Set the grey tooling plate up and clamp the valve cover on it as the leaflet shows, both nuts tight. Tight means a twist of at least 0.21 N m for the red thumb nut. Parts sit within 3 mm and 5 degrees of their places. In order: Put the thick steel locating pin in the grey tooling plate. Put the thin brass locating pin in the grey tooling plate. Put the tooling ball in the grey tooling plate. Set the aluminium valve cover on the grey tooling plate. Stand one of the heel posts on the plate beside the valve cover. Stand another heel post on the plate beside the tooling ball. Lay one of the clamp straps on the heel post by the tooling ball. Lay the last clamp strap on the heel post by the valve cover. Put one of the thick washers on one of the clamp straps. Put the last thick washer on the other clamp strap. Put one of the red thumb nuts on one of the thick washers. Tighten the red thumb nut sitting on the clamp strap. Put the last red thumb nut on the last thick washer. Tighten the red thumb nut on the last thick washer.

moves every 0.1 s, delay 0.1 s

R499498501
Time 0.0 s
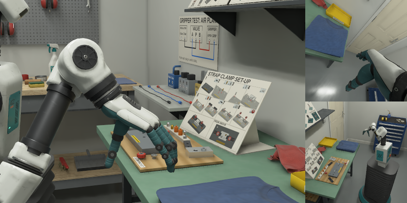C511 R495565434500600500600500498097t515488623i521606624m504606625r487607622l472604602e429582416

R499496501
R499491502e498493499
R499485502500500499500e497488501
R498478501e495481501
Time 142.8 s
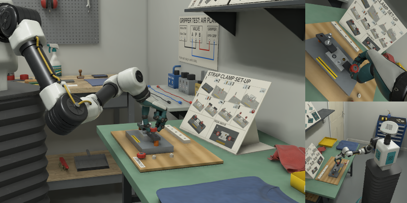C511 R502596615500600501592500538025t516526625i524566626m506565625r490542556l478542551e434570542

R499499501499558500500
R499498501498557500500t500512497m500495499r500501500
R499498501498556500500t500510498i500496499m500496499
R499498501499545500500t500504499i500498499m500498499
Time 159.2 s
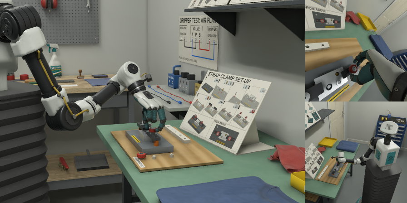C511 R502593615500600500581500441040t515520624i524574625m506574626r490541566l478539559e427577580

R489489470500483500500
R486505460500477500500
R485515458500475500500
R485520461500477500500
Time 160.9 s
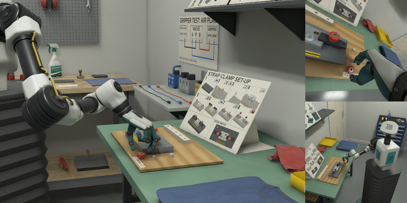C511 R492606586500600500600500496042t515519624i524575625m506575626r490541566l478539559e429556515

hold
R500499503
R500499504
hold
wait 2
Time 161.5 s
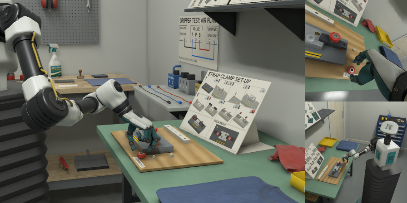C511 R492606586500600500600500496042t515519624i524575625m506575626r490541566l478539559e428557516

R499505501
R499511500t500505500i500495500m500495500
R499514501t501505500i500498500m500498500
R500512502t500504500i500496500m500496500
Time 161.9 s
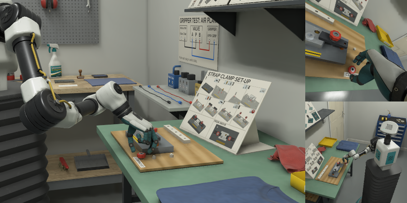C511 R492608586500600500600500496040t515520624i524574625m506574626r490541566l478539559e426559517

R499507502t500504499m500497499
Rt500499500i500499500m500499500
R500499501t500505499i500498499m500497499
Rt501508499i500496499m500496499r500500497l501500497
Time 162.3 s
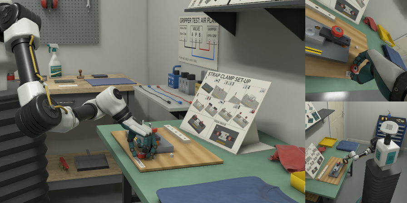C511 R492612586500600500600500496031t515524624i524570625m506570625r490541566l478539559e423562519

Rt501513497i499494499m500494498
Rt501511497m500495498
Ri499495499r500500497l501501498
Rt500510498i499493499m500494499l501501498
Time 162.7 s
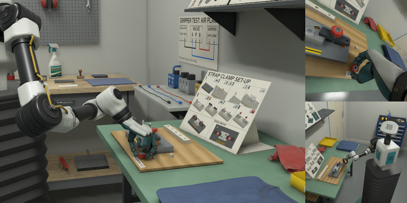C511 R492612586500600500600500496025t516529623i523568625m506568624r490541563l479539557e423562519

Rr500500497l500500498
Rr500501497l500500498
Rt501511497l500500498
hold
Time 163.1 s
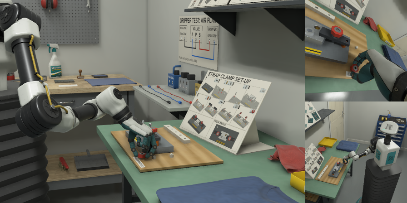C511 R492612586500600500600500496024t515528624i523567625m506567625r490541560l479540554e423562519

Rr500501497l500501498
R499492501
R499478501
R500470502
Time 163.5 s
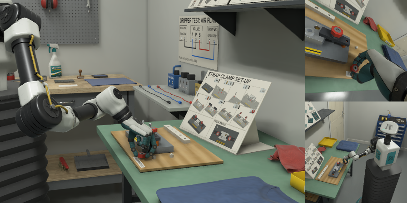C511 R492611586500600500600500496024t515528624i523568625m506567625r490542557l478541552e424561518

R500472502
R500477502
R500478503500499500500
R499478507500497500500
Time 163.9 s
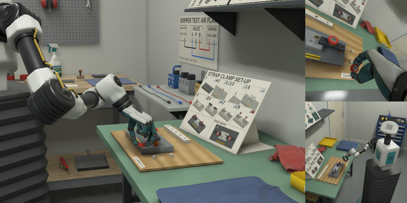C511 R492600586500600500600500496024t515528624i523568625m506567625r490542556l478541551e435549512

R498477522499490500500
R499478536499482500500
R499484544500479500500
R499491543500478500500
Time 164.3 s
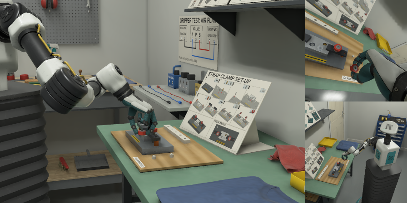C511 R492590595500600500599500514024t515528624i523568625m506567625r490542556l478541551e439552518

R499495546500475500500
R500495548500468500500
R500495549500462500500
R500495542500459500500
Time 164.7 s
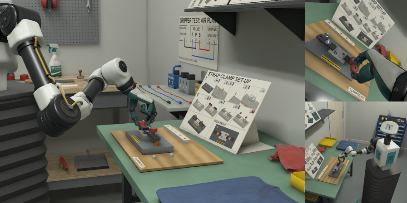C511 R492588612500600500589501545024t515528624i523568625m506567625r490542556l478541551e434566533

R499495535501458500500
R499496529501457500500
R499496526501458500500
R499496526501458500500
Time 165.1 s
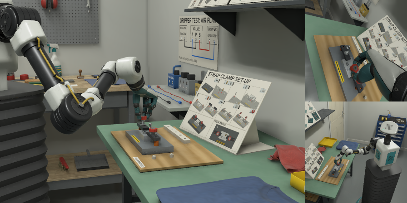C511 R492587627500600499549501587024t515529624i523568625m506567625r490542556l478541551e442565541

R499496526500458500500
R499496527500457500500t500511497i500494498m500494498r500501499l500501499
R499496527500457500500
R500496526500458500500
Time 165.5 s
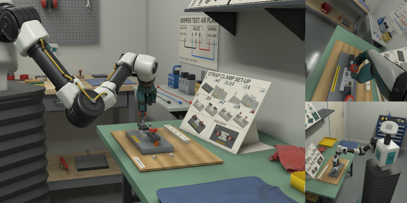C511 R492586639500600499483501599024t515528624i524567625m506567625r490543556l478541551e451564562

R499499523501463500500
R499506516501473500500
R498512508500485500500
R498509503
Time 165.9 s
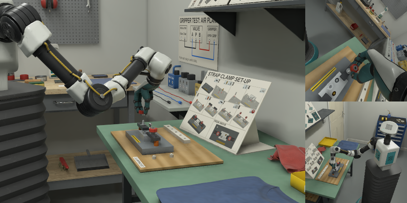C511 R492588647500600500441500581024t515529624i524567625m506567625r490543556l478542550e452562580

R499504500500499499500
hold
hold
hold
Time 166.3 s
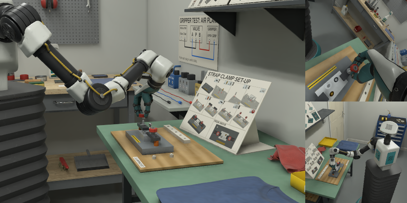C511 R492590648500600500439500579024t515529624i524567625m506567625r490543556l478542550e452562580

hold
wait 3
R498498498
hold
hold
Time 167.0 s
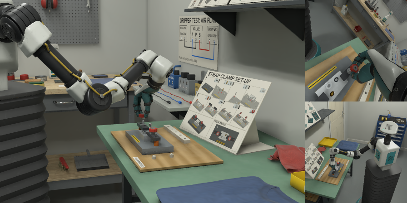C511 R492590647500600500439500579024t515529624i524567625m506567625r490543556l478542550e452562580

R498497500
hold
hold
R500500499
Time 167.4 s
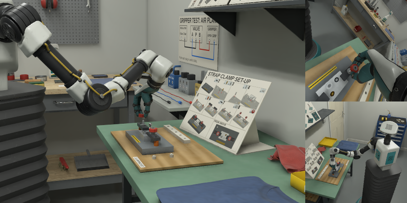C511 R492590647500600500439500579024t515529624i524567625m506567625r490543556l478542550e452562580

R501501499500499500500
R500503499
R499503500
R498504500
